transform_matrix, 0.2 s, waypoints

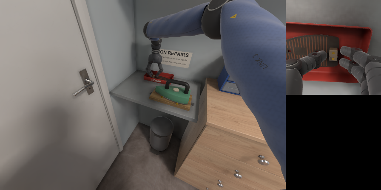R 939 161 894, 0 0 -100, 15 99 0, 29, tips 0 -26 177, 15 25 178, -15 25 178. Base. Camera 140 24 1301, 75 22 -62, 28 -96 0
matrix: -0.989 0.145 0.003 0.939 0.145 0.989 -0.004 0.161 -0.003 -0.003 -1.000 0.894; gripper: 0.029; thumb: 0.000 -0.026 0.177; index: 0.015 0.025 0.178; middle: -0.015 0.025 0.178
base: 0.000 0.000 0.000

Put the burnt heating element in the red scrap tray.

matrix: -0.989 0.145 0.023 0.936 0.145 0.989 0.007 0.160 -0.022 0.010 -1.000 0.928; gripper: 0.039; thumb: 0.000 -0.035 0.177; index: 0.015 0.033 0.178; middle: -0.015 0.033 0.178
